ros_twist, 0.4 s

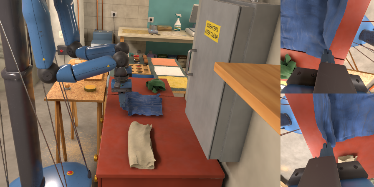R 430 -176 982, 7 0 -100, 100 -1 7, 2. L 436 25 983, 7 1 -100, -100 1 -7, 2. Base. Camera 418 -1292 1530, 8 91 -40, 100 -6 6

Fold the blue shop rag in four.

right_twist: {linear: {x: -0.017, y: -0.001, z: -0.009}, angular: {x: 0.00, y: 0.00, z: 0.00}}
right_gripper: {position: 0.000}
left_twist: {linear: {x: -0.016, y: 0.000, z: -0.009}, angular: {x: 0.00, y: 0.00, z: 0.00}}
left_gripper: {position: 0.000}
cmd_vel: {linear: {x: 0.000, y: 0.000}, angular: {z: 0.000}}
